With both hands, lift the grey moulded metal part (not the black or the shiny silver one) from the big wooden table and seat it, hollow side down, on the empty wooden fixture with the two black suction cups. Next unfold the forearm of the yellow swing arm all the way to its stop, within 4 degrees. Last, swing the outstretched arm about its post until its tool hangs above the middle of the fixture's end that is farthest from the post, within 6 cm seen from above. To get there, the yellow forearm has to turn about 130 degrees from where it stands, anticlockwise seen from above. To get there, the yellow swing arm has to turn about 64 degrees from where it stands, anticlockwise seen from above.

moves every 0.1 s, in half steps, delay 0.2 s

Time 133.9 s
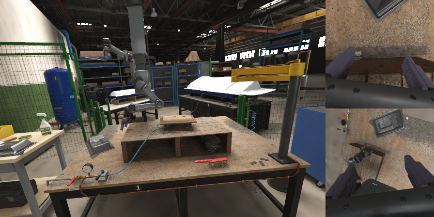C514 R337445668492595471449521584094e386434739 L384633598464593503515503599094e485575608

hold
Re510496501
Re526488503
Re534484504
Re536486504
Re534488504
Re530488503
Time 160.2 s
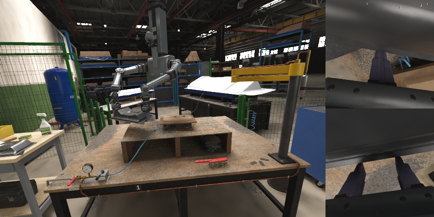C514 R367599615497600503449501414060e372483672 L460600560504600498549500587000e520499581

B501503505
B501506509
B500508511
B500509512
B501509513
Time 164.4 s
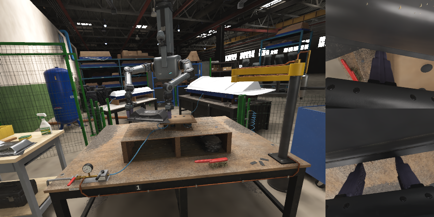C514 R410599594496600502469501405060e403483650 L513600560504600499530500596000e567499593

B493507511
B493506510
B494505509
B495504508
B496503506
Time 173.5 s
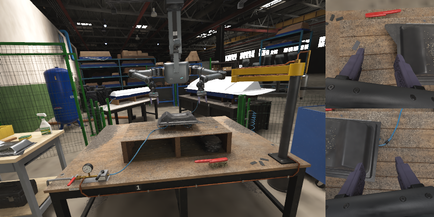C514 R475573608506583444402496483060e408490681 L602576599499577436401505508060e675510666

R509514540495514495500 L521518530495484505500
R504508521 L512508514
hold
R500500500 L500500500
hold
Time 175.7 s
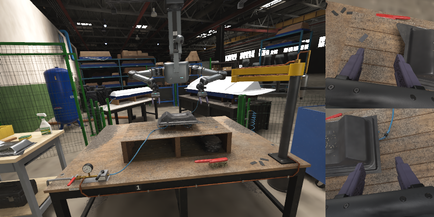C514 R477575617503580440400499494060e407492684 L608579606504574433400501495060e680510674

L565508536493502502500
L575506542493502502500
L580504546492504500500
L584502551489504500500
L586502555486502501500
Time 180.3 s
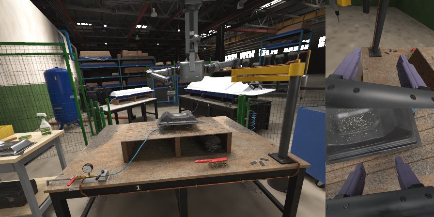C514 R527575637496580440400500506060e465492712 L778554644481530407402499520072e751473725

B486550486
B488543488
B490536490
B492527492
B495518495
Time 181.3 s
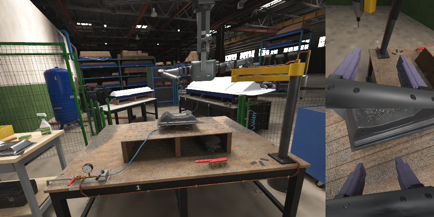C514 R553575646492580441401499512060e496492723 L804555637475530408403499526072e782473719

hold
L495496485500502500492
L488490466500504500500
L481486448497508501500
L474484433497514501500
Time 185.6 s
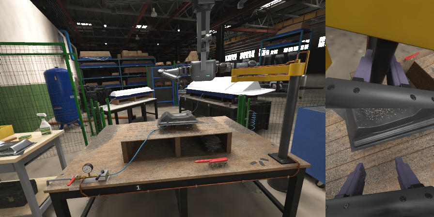C514 R554575645492580441401499512060e496492724 L780547585457524413410500544031e782485701

L545502581500476500500
L541502584501474498500
L536502585501474498500
L531502584501476498500
L524502577501480498500
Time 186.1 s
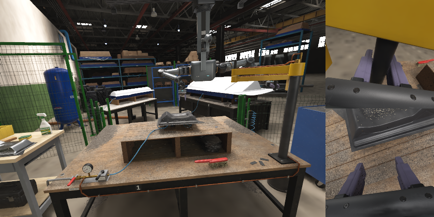C514 R554575645492580440401499512060e496492724 L792547607481524405402500519031e782472715

L517502566500482500500
L512502548500486500500
L507502533500492500500
L504502517
L500502504503500499500
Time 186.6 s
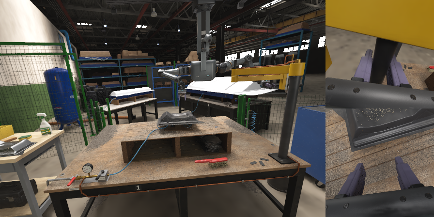C514 R554575645492580440401499512060e496492724 L797547624498523403400500502031e781466722

hold
hold
hold
B502498503
B505494509
L500502500500500500500 B509490517
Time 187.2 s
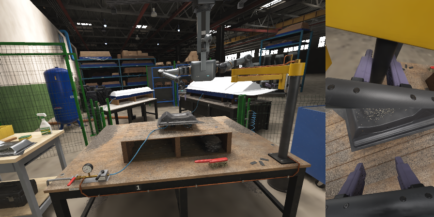C514 R554575645493580441401499512060e496492723 L797547625498524403400500502030e780465722

B513486523
B517483529
B521480535
B524477541
B527473547
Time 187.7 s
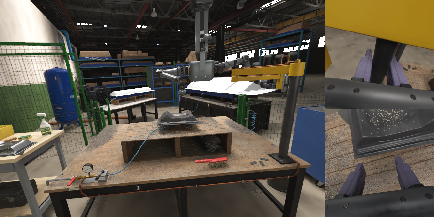C514 R554575631498580440400499502060e489492703 L798547634507524403400500492030e772465729

B530470553
B533468557
B537466562
B539464566
B541461569
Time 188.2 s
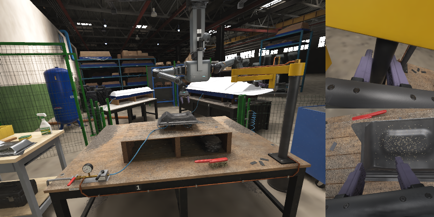C514 R559575601511580441402499481060e481492657 L797547655528524407404500471030e752465743

B544459573
B546458576
B547457578
B547456580
B548456581
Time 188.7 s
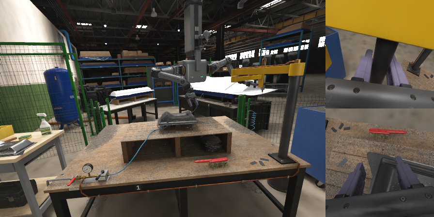C514 R576575562527580447411499454060e485492594 L789547682553524419416500445030e720465753

B549456582
B550455582
B549455582
B549455582
B548456580
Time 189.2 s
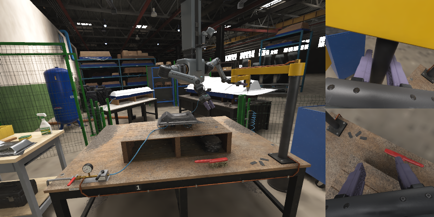C514 R607575527543580458430499428060e511492529 L772547707576524440438500422030e684465754

B546458578
B545459575
B543460572
B541462569
B539464566
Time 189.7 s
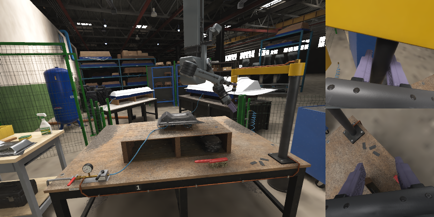C514 R645575504553580472455499411060e553492478 L749547726591524465464500407030e651465744

B536466562
B533468556
B529471551
B526474546
B523477540
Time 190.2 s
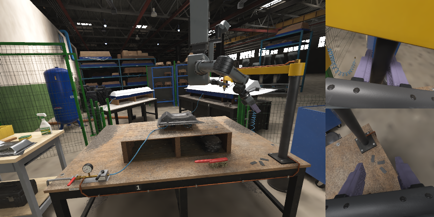C514 R678575496558580485477499403060e594492448 L728547734596523486486500401030e629465730

B520481534
B516484528
B512487522
B508491515
B505495508
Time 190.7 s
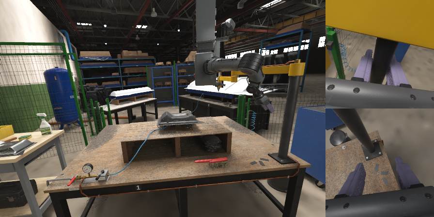C514 R697575494560580493489499401060e619492436 L716547737597524498498500400030e618465720

hold
hold
hold
hold
L499500502500500500500
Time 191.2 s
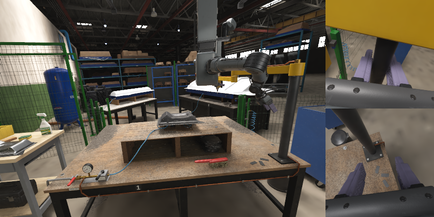C514 R699575494560580494490499400060e622492435 L715547737597524500500500400030e617465719

L487500505500496500500
L469500510500492500500
L447500510500482500500
L433500510500476500500
L436500505501474503500
L449500504501478503500
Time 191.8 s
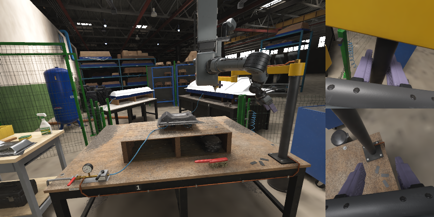C514 R699575494560580494490499400060e622492435 L704547738597523511511500401030e614462718

L463500504500486500500
L471500507500490500500
L482500509
hold
L495500514
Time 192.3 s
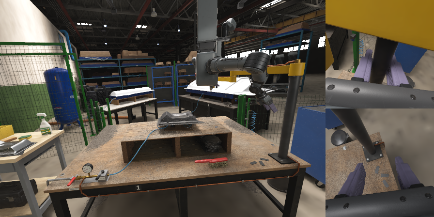C514 R699575494560580494490499400060e622492435 L695547737595524522522500403031e611460716

hold
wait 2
B499498502
B498493507
B497486513
B495479519
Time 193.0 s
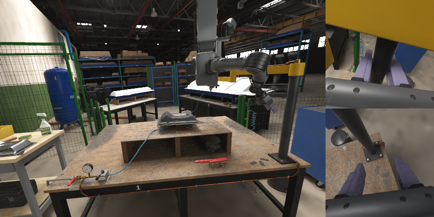C514 R699575494560580494491499400060e622492435 L694547737595524522523500403031e610460716

B493473525
B492467530
B491462535
B490457540
B490452544
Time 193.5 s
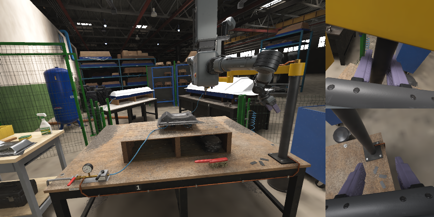C514 R701575489560580500501499400060e631492422 L670547731592524532533500406031e588460700

B489447548
B488443552
B488440555
B487437557
B487435560
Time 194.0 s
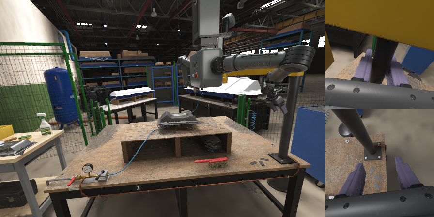C514 R705575481559580512520499402060e650492402 L629547712584524549551500414031e555460667

B486433562
B486432563
B486431563
B486430563
B486431563
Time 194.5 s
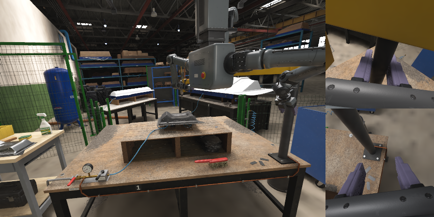C514 R713575472554580525543499410060e678492382 L584547678570524568570500428031e522460617

B487432562
B487434560
B487436558
B488440556
B488443553
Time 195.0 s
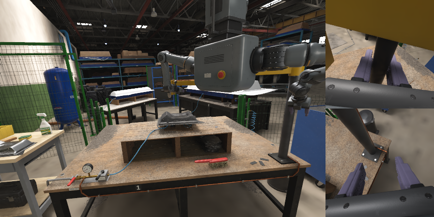C514 R723575465547580537563499423060e710492370 L548547635552524582585500447031e503460561

B488447549
B489451545
B490455541
B491461536
B493467530
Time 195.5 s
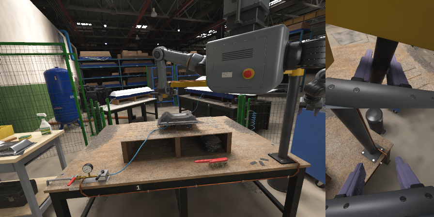C514 R732575462539580546577499436060e737492366 L528547597536524590593500464031e498460515

B494472525
B495478520
B496484515
B497491509
hold
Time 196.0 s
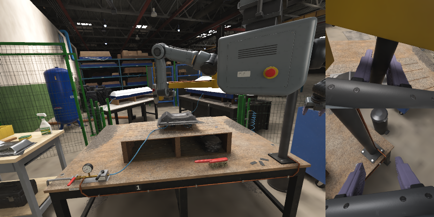C514 R736575461535580549582499443060e750492365 L521547576527524593596500472031e498460492

hold
hold
hold
hold
L498498500500500500500
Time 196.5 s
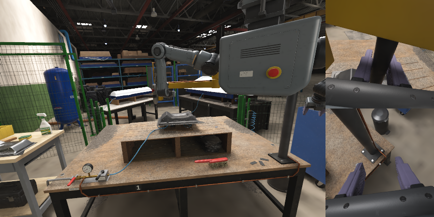C514 R736575461534580549583499444060e750492365 L521547575527524593596500473031e498460491

hold
hold
hold
L500500500
hold
hold
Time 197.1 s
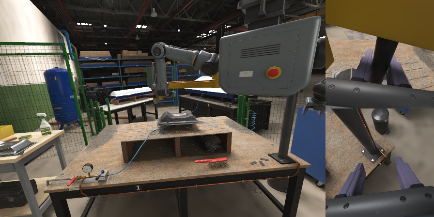C514 R736575461534580549583499444060e750492366 L521547575526524593596500473031e498460491

hold
L500500500500500500540
hold
hold
hold
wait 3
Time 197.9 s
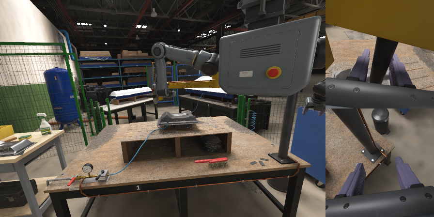C514 R736575461534580549583499444060e750492365 L521547575526524593596500473054e498460491

hold
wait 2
B498500500
B490496500
B476489500
B463483500
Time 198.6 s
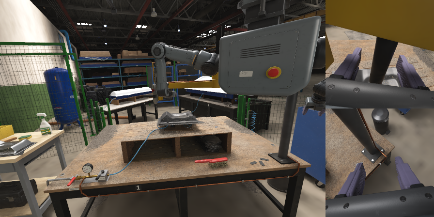C514 R735575461534580549583499444060e750492364 L521547575526524593596500473071e498460489

B454479501
B451478501
B454479500
B463483500
B475489500
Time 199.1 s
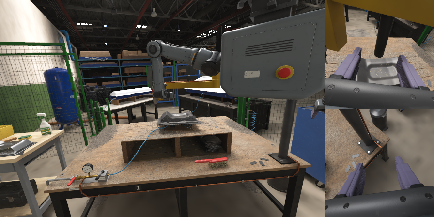C514 R728575437534580549583499444060e743492339 L513547550526524593596500473071e490460464

B490496500
hold
hold
hold
hold
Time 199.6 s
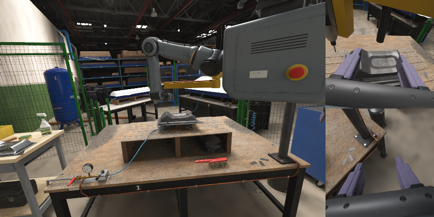C514 R726575428534580549583499444060e741492332 L511547541526524593596500473071e488460457

hold
hold
hold
hold
hold
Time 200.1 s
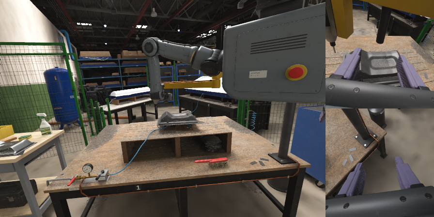C514 R726575428534580549583499444060e741492332 L511547541526524593596500473071e488460457

hold
hold
hold
hold
hold
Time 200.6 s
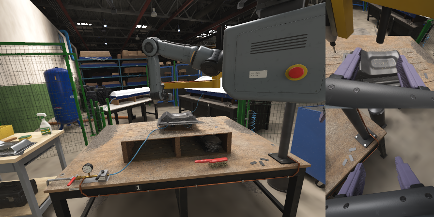C514 R726575427534580549583499444060e741492332 L511547541526524593596500473071e488460457

done
